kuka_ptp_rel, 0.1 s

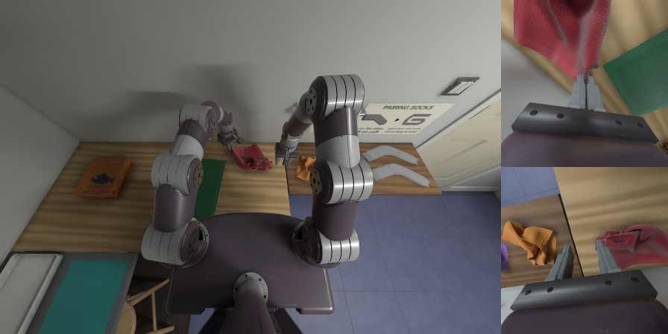R joints -5 37 11 110 0 22 5, 434 -156 960, 1 0 -100, 1 100 0, 44. L joints -8 57 20 61 0 39 48, 569 115 900, 5 0 -100, -63 77 -3, 6. Torso joints 788. Base. Head 0 60. Camera 10 0 1650, 50 0 -87, 0 -100 0

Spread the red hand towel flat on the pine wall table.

L: PTP_REL {A1 0.82, A2 -2.20, A3 0.61, A4 1.72, A5 -0.07, A6 -0.82, A7 0.07}
L: GRIP(6.8)
